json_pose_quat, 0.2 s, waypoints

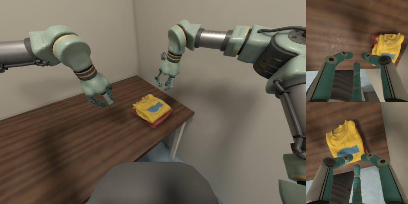R 585 -61 1006, 18 16 -97, -12 -98 -18, 24, tips 0 -20 146, 17 10 147, -18 10 147. L 455 202 998, 21 -8 -98, 95 -20 22, 24, tips 0 20 147, 18 -10 147, -17 -10 147. Base. Head 0 40. Camera 111 1 1293, 76 0 -65, 0 -100 0
{"right": {"position": [0.585, -0.061, 1.006], "rotation": [0.084, -0.990, 0.070, -0.086], "gripper": 0.024, "thumb": [0.000, -0.020, 0.146], "index": [0.017, 0.010, 0.147], "middle": [-0.018, 0.010, 0.147]}, "left": {"position": [0.455, 0.202, 0.998], "rotation": [0.097, 0.774, 0.623, 0.055], "gripper": 0.024, "thumb": [0.000, 0.020, 0.147], "index": [0.018, -0.010, 0.147], "middle": [-0.017, -0.010, 0.147]}, "base": [0.000, 0.000, 0.000], "head": [0.000, 0.699]}

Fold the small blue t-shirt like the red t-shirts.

{"right": {"position": [0.579, -0.067, 1.010], "rotation": [0.075, -0.989, 0.096, -0.082], "index": [0.018, 0.010, 0.147], "middle": [-0.018, 0.011, 0.147]}, "left": {"position": [0.450, 0.209, 1.000], "rotation": [0.097, 0.793, 0.600, 0.053], "middle": [-0.016, -0.010, 0.146]}}
